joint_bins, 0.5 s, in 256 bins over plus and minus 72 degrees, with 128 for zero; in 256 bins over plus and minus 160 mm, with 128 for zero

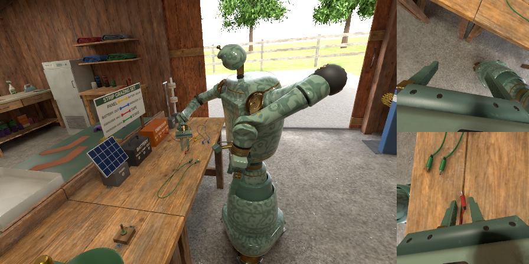R joints 55 60 -72 119 92 -65 -8, 404 -172 34, 10 48 -87, 98 -21 -1, 28. L joints 37 125 -48 131 121 -54 11, 317 455 198, 23 -8 -97, -30 -95 1, 110. Torso joints 306. Base. Camera 532 1038 669, -17 -90 -40, -97 22 -9

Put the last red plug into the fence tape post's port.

125 126 127 124 124 131 125 65 128 128 128 128 128 128 128 255 128 128 128 128
